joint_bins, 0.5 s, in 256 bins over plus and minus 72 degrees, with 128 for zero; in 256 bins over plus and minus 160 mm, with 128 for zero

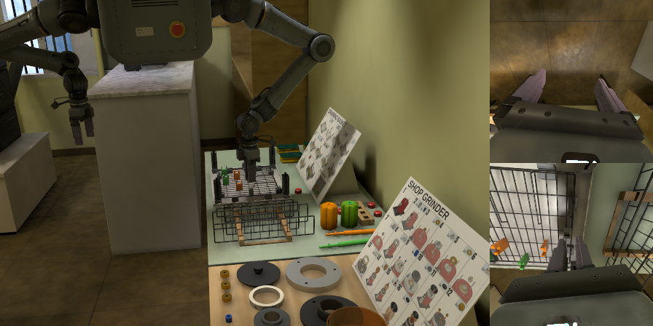R joints 9 68 -99 119 -2 -51 -3, 47 -283 94, -1 0 -100, -99 -15 0, 20. L joints 45 73 -80 131 -71 -31 36, 251 310 251, 0 0 -100, 96 -28 0, 94. Torso joints 616. Base. Camera -1559 19 742, 93 -16 -34, -19 -98 -4

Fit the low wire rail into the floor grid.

109 125 108 121 185 135 115 54 128 128 128 128 128 128 128 255 128 128 128 128
